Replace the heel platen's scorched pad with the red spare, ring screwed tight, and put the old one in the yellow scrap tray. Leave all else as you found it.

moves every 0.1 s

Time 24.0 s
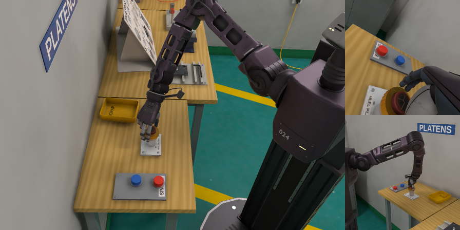C545 R494709441500600499458500409063t512502605i520577606m505577606r492534555l482533550e531611489

R501500500501558500500
R500500500501558501500e512531524
R499500499501556501500
R498499499501547501500
R499499499501535501500
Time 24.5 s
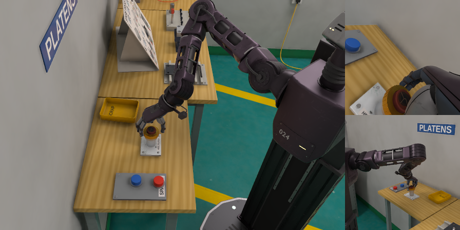C545 R494709441501600499401501489063t512502605i520577606m505577606r492534555l482533550e535625498

R499499499501519501500
hold
hold
hold
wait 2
Rt500505500i500496500m500495500
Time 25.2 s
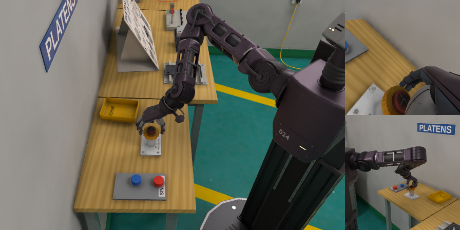C545 R494709441500600500400500500063t512502605i520577606m505577606r492534555l482533550e533629497

Ri500491500
R500499499500497500500m500495500
R500499499500493500500t500504500i500497500m500495500
R501500500500483500500t500504500i500503500m500495500
R501500500500471500500t500499500i500501500m500499500
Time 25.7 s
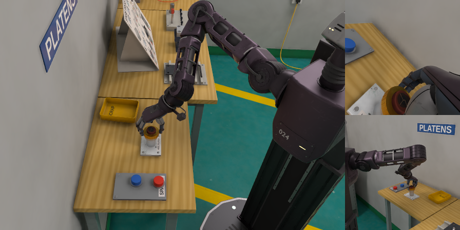C545 R494709441500600500401500484052t513507605i520572606m505571606r492534555l482533550e534627498

R501500499500456500500t500517498i500492499m500492498r500500499l501500499
R501499499500446500500t502535492i499482497m500483495r500500497l501500498
R500499499500442500500t504546483i498476495m500476492
R500498498499440500500t503541487i498479497m500479494l500500498
R500498498499440500500t501534491i498483498m501483496r500500498l500500498e473482465
